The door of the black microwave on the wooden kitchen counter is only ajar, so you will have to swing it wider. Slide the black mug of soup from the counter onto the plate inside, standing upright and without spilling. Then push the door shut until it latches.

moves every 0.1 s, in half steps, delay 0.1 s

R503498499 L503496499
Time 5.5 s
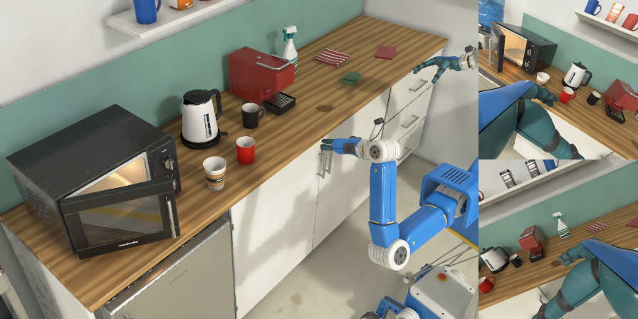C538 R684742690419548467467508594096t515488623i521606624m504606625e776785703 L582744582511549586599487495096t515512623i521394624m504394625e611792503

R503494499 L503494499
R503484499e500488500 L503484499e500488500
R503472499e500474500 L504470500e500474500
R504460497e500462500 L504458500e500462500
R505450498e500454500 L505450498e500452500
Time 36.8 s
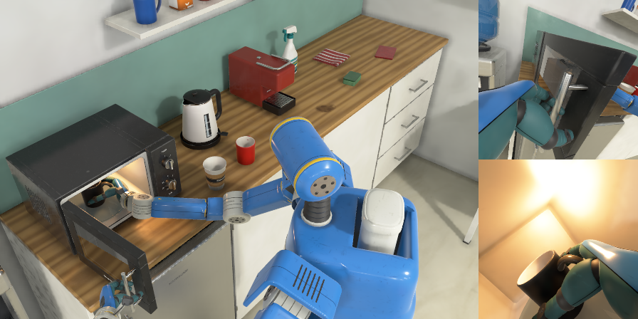C538 R365792579402518501501500600096t515488623i521606624m504606626e494792555 L420784464554554564577500436030t515475625i521431625m505431625e477772367

R570490489
R582490473500498500500e562552510
R585492452500496500500e564552505
R586494437501494503500e565550494
R588494429501494503500e564548487
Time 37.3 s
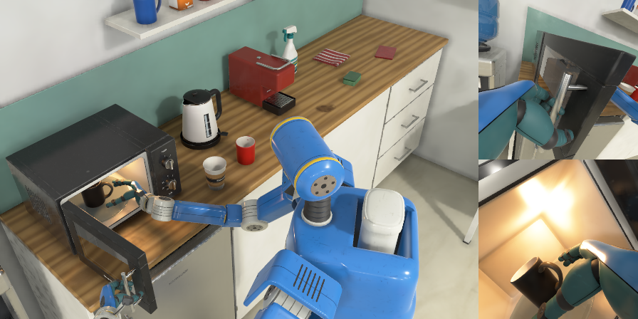C538 R385790571402518499499500600096t515488623i521606624m504606626e508805558 L421784464554554564577500436030t515475625i521431625m505431625e477772367

R588494429500494500500e562542483
R588494429500494500500e561538480
R590494437499492502500e566534488 L509496509500498500500
R596492449499486502500e577530502 L519496520499494502500
R603490476500478500500e592520529 L532496535499486502500
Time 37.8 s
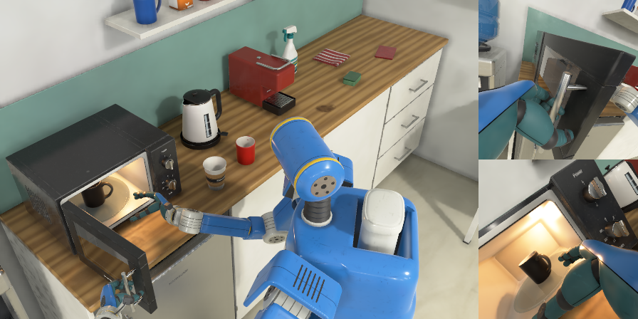C538 R408789553402517493492500600096t515488623i521606624m504606626e526817554 L421784465553554565577500437030t515475625i521431625m505431625e477772367

R607488509500472500500e608504566 L544496552499480502500
R603488530500466500500e618484591 L554496568498476499500
R598488541500462500500e623462604 L556496581498472499500
R589486545500464500500e621442603 L552496585500472500500
R579484547500470500500e610428593 L547496583502474501500e473506524
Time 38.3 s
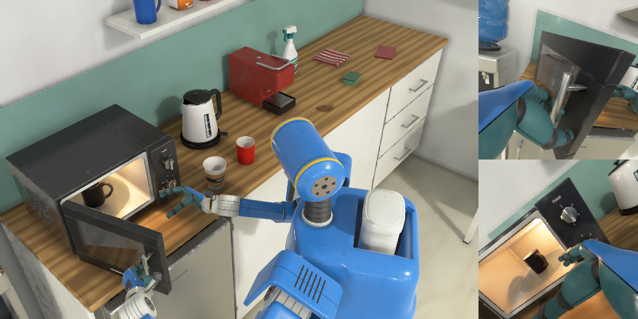C538 R435786556408518466465500594096t515488623i521606624m504606626e555816571 L432784481539555574589499454030t515475625i521431625m505431625e479765363

R575482547500476500500e604414584 L539496579502476501500e476562546
R569478560502482496500e597400576 L532498585502472501500
R563472577503488493500e590388566 L528498594500468500500
R562468588504496491500e584382552 L524496603500466500500
R561466590506500492500e578382536 L517496608500466500500
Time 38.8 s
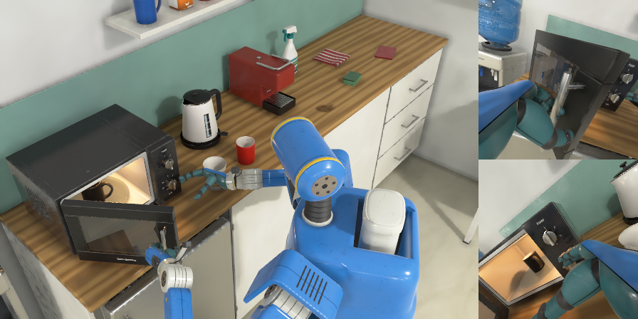C538 R453781572416522450449500586096t515488623i521606624m504606626e583791593 L441784505520555581597500477030t515475625i521431625m505431625e471781378

R558468586505502494500e574394518 L509496611500466500500
R551474578e561412503 L501498607499466502500
R540480564501504498500 L493498606499466502500
R528486547 L487498605499466502500
R515492525 L479498603500468500500e497494639
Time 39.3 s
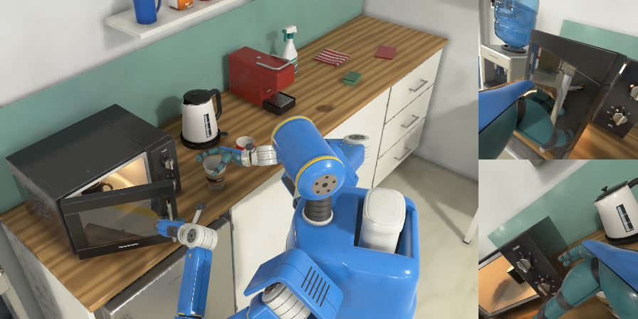C538 R466775593416527452451500587096t515488623i521606624m504606626e601765598 L440784534494554584600500507030t515475625i521431625m505431625e465796418

L471498601500468500500e492470627
L462500597499468502500e497460621
R502496496 L456498592499468502500e510458618
L455500578500472500500e513456602
L457498566500476500500e501442580
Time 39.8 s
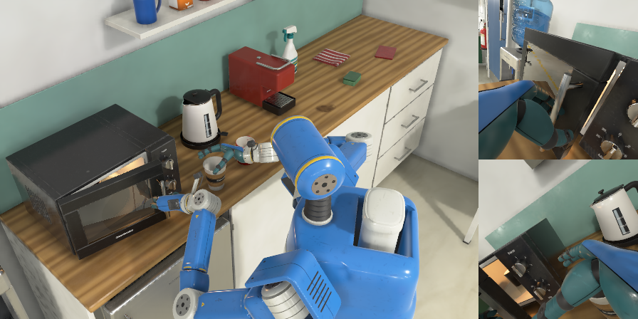C538 R467774595416527453451500587096t515488623i521606624m504606626e602762597 L430784561470554579594500535030t515475625i521431625m505431625e465790452

L464500547500482500500e491438560
L470498530500488500500e489446541
L475498519498490499500e496458531
L482496514500492500500e499466526
L489496508
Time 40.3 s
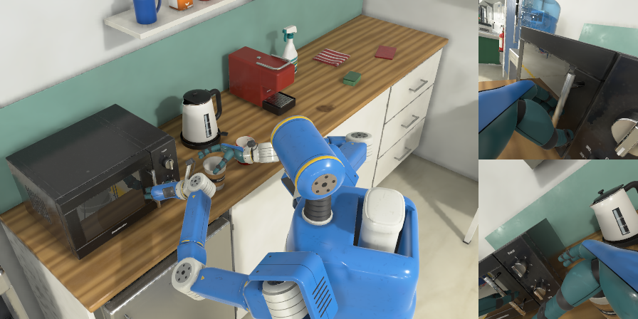C538 R467774595416527453451500587096t515488623i521606624m504606626e602762597 L421784572460555574588500548030t515475625i521431625m505431625e464777467

hold
hold
hold
Li501499500
Lt500502500i501497500m499498500
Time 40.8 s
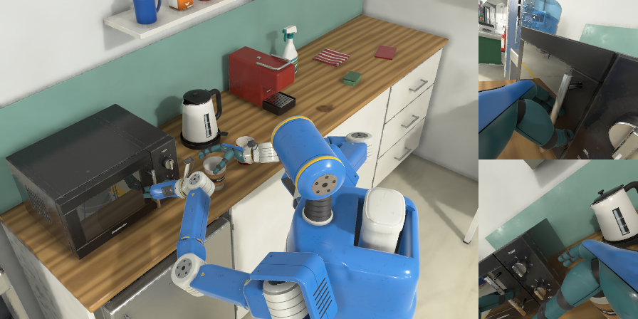C538 R467774595416527453451500587096t515488623i521606624m504606626e602762597 L421784572459554573587500549029t515475625i521432625m505431625e464774468

L504494491t500513500i501483500m499487500e493492497
L510488478t500525500i501467499m500481501e481484484
L517482461t500530499i501458495m500472501e476490471
L524474450t500522499i500476497m500475499e479500465
L526464437t500515498i499495500m500483499e480506459
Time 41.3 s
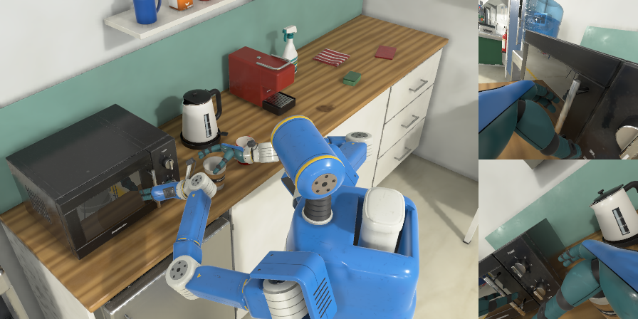C538 R467775595416527453451500587096t515488623i521606624m504606626e602762597 L423781567459554573587500549088t515502625i522393623m504406627e460772464

L526454428i499503502m500492499e477500456
L521452430t500503499
L516452434i500501501
L512460448
L509470462
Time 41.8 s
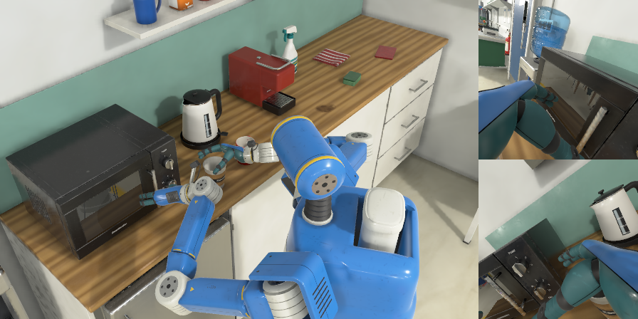C538 R467774595416527453451500587096t515488623i521606624m504606626e603762597 L429770551459554574587500548096t515512623i521395624m504394626e455773452

L506482478
L503492490
hold
hold
hold
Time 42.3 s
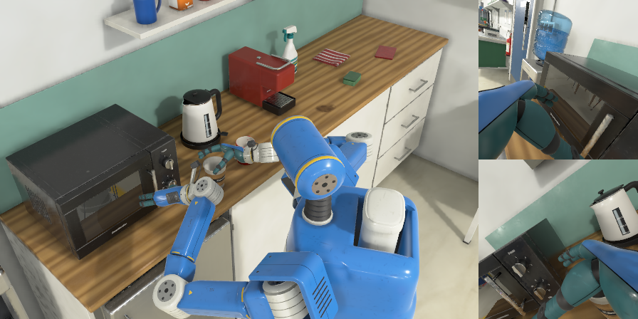C538 R467774595416527453451500587096t515488623i521606624m504606626e603762597 L429768547459554573587500549096t515512623i521394624m504394626e454773449

hold
L500496496
hold
hold
hold
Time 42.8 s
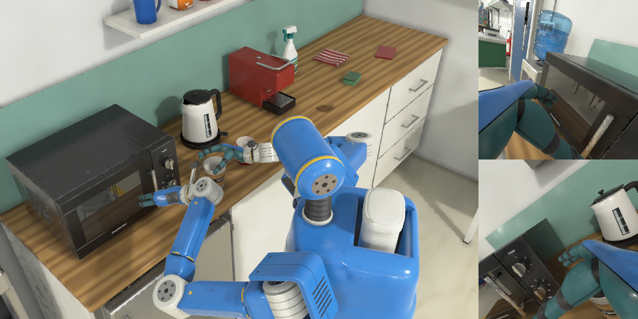C538 R467774595416527453451500587096t515488623i521606624m504606626e603762597 L429768547459554573587500549096t515512623i521394624m504394626e454773449

hold
hold
hold
hold
hold
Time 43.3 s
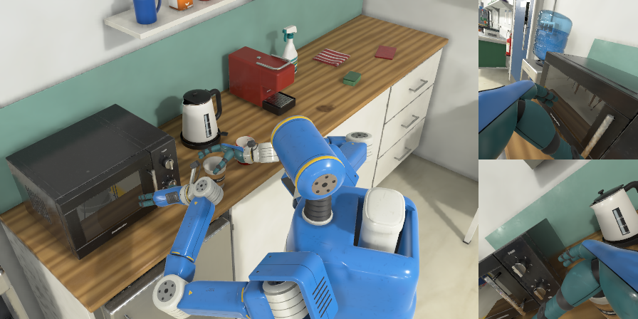C538 R467774595416527453451500587096t515488623i521606624m504606626e603762597 L429768547459554573587500549096t515512623i521394624m504394626e454773449

hold
hold
hold
hold
hold
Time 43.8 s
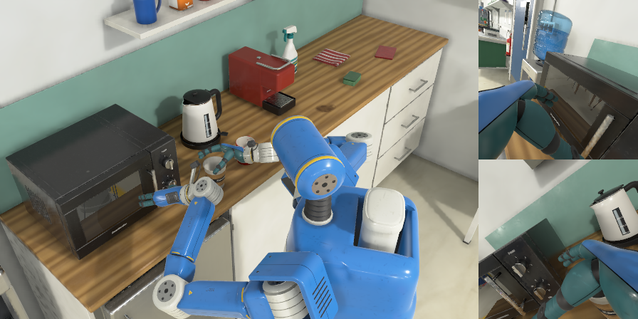C538 R467774595416527453451500587096t515488623i521606624m504606626e603762597 L429768547459554573587500549096t515512623i521394624m504394626e454773449

hold
hold
hold
hold
hold
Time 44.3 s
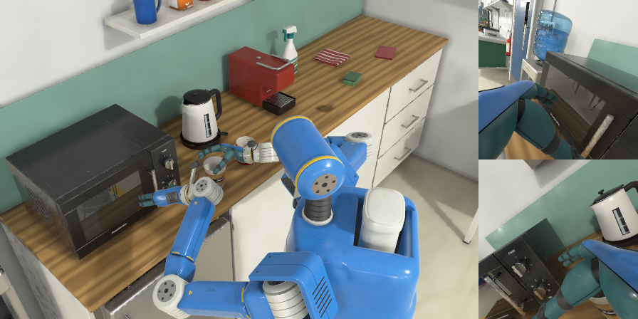C538 R467774595416527453451500587096t515488623i521606624m504606626e603762597 L429768547459554573587500549096t515512623i521394624m504394626e454773449

hold
hold
hold
hold
hold
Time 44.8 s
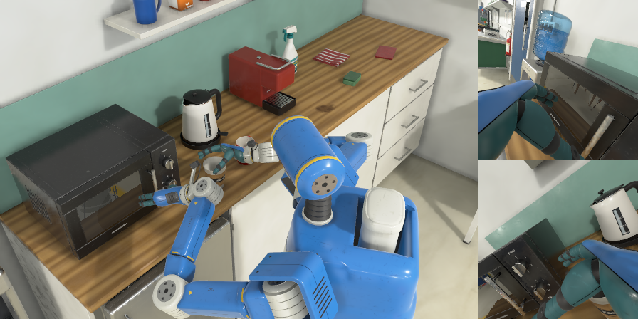C538 R467774595416527453451500587096t515488623i521606624m504606626e603762597 L429768547459554573587500549096t515512623i521394624m504394626e454773449

hold
hold
hold
hold
hold
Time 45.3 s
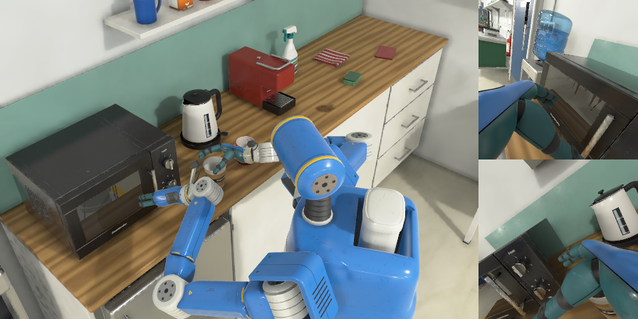C538 R467774595416527453451500587096t515488623i521606624m504606626e603762597 L429768547459554573587500549096t515512623i521394624m504394626e454773449

hold
hold
hold
hold
hold
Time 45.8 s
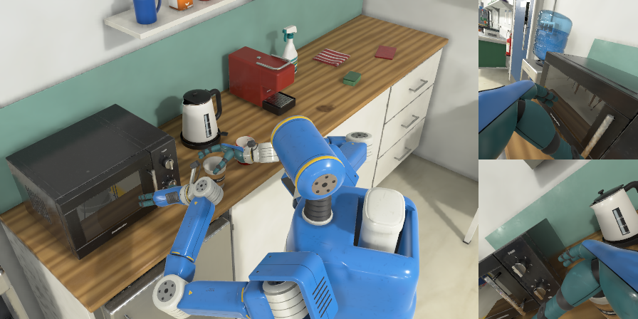C538 R467774595416527453451500587096t515488623i521606624m504606626e603762597 L429768547459554573587500549096t515512623i521394624m504394626e454773449

done
